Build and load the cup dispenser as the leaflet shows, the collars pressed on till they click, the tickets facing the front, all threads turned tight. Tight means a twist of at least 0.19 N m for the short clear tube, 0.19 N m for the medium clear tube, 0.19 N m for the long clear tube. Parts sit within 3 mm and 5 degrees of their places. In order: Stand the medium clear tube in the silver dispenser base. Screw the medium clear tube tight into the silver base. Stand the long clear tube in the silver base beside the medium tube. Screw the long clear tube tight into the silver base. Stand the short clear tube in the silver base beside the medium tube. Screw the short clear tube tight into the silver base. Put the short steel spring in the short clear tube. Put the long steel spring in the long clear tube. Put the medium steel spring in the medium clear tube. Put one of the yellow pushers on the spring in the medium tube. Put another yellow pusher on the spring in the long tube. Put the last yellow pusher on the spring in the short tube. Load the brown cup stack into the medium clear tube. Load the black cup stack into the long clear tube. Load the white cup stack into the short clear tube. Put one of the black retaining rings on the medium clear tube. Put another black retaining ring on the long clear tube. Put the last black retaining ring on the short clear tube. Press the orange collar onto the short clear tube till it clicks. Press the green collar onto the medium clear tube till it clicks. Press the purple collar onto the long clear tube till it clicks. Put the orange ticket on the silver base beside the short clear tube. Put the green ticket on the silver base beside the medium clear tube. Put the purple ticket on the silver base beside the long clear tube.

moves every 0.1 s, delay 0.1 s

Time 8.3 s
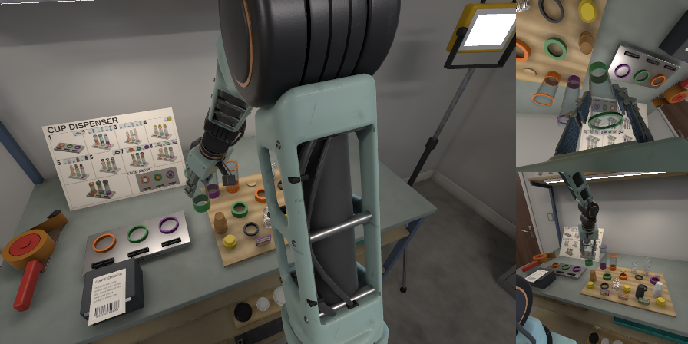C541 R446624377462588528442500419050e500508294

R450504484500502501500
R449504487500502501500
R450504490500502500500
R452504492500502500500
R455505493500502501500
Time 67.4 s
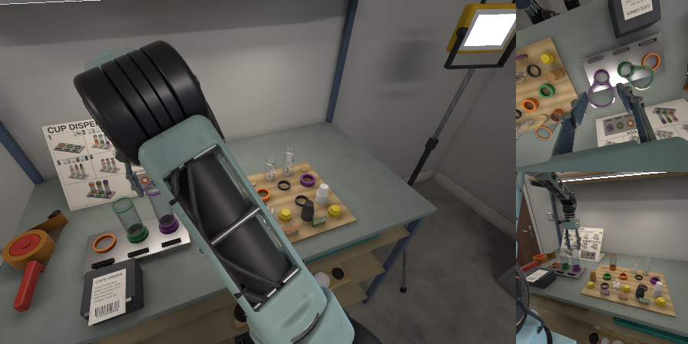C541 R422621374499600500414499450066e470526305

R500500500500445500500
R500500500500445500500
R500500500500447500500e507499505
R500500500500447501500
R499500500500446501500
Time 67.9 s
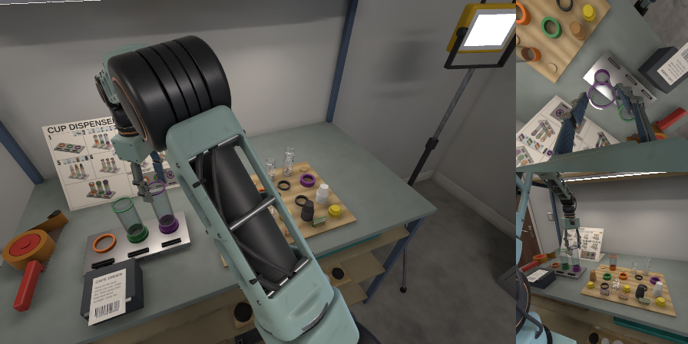C541 R422621374499600500498500400066e475525309

R501500501501445500500
R500500500501447500500
R500500499500446500500
R500500500500446500500
R500501501500446500500
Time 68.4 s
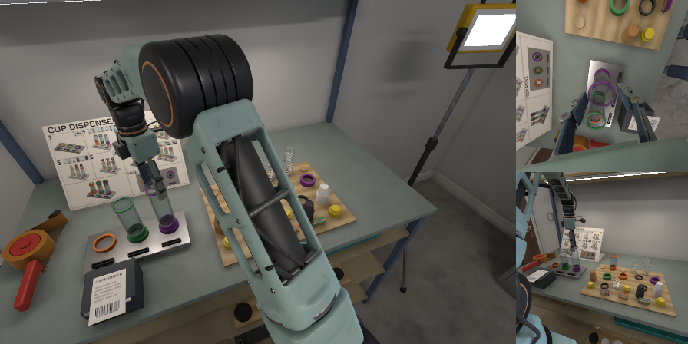C541 R422621374499600500585501447066e481525313

R500501500500446500500
R500500500500446500500e506501505
R500499500500450500500
R499500500500469500500
R500500500
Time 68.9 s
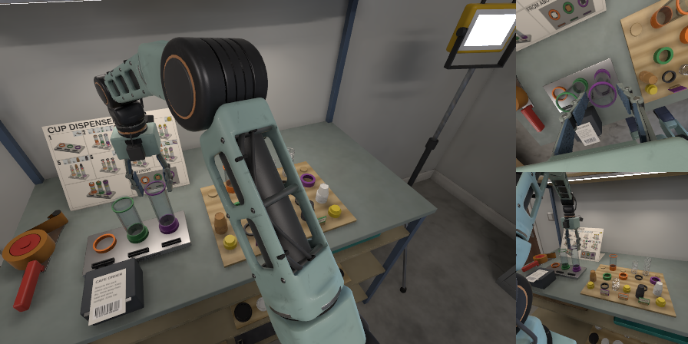C541 R421621374499600500595501532066e484526317

R500500500500498500500
hold
hold
R500500500500501500478
hold
hold
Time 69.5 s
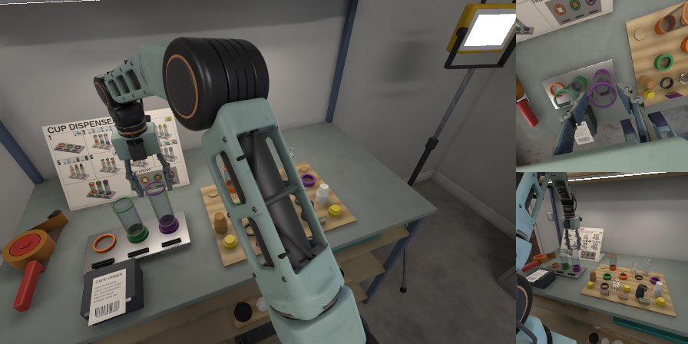C541 R422621374499600500594501533060e484526317

hold
R499500499500503501500
R500500499500521501500
R499500499500540500500
R499500499500548500500
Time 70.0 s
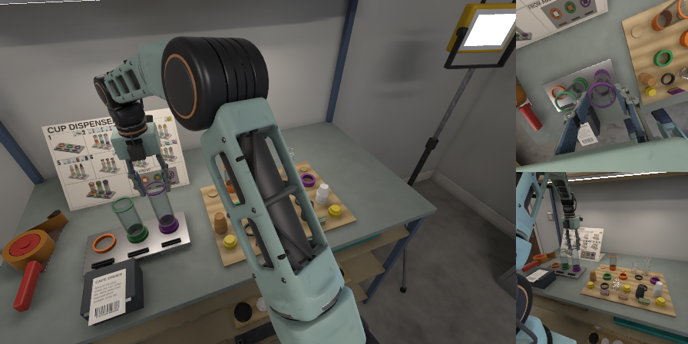C541 R422621374499600500599501512055e483525315

R499500499500550500500
R499500499500550500500
R499500499500550500500
R499500499500550500500
R499500499500551500500
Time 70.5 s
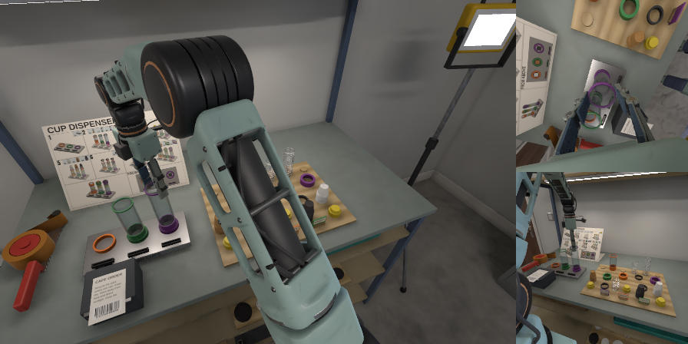C541 R422621374499600500568501427055e479525311

R499500499500550500500
R499500500500550500500
R499500500500550500500
R499500500500550500500e489501491
R499500500500551500500
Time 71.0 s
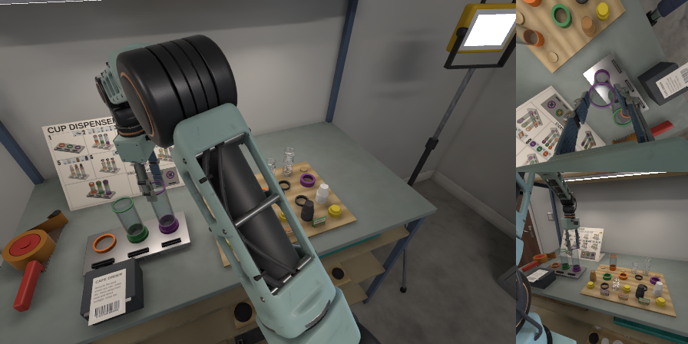C541 R422621374499600500481500402055e474525307

R499500500500550500500
R499500500500549500500
R499500500500549500500
R499500500500550500500
R499500500500550500500
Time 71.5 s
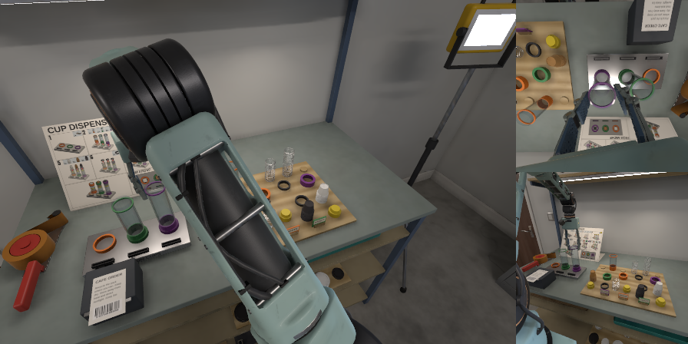C541 R422621374499600500409499458055e469526304

R499500500500549500500
R499500500500550501500
R500500500500550501500e489505492
R500500500500549501500
R500499500500542500500
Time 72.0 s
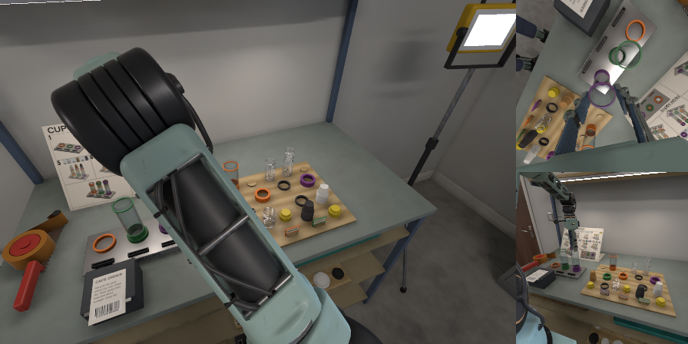C541 R422621374499600500413499549055e464528300

R500499500500536500500
R500499500500533500500
R500499500500530500500
R500499500500519500500
hold
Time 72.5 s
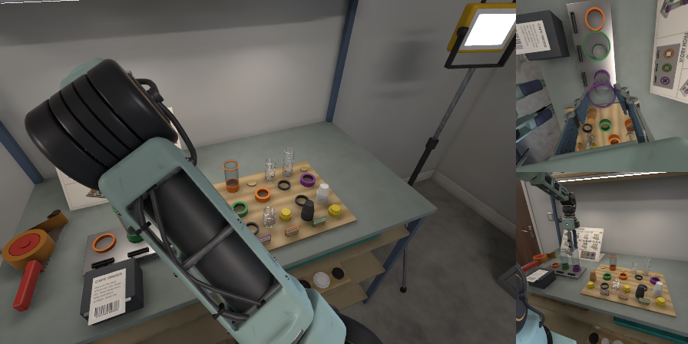C541 R422621374499600500458500591055e461529298

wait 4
R500498500
hold
hold
R500498500500507500500
R500498500500512500500
R500498500500514500500
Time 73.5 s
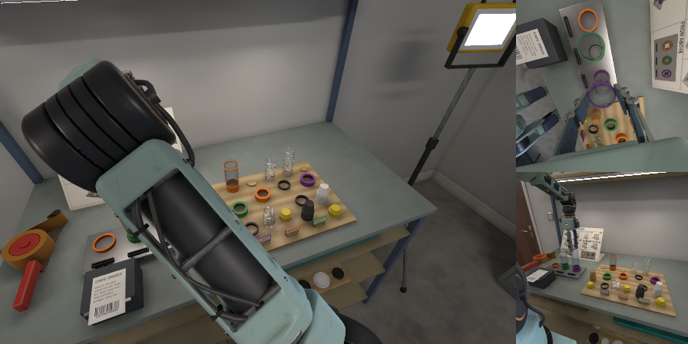C541 R422621374499600500465500594055e461530298

R500498500500514500500
R500498500500510500500
hold
hold
hold
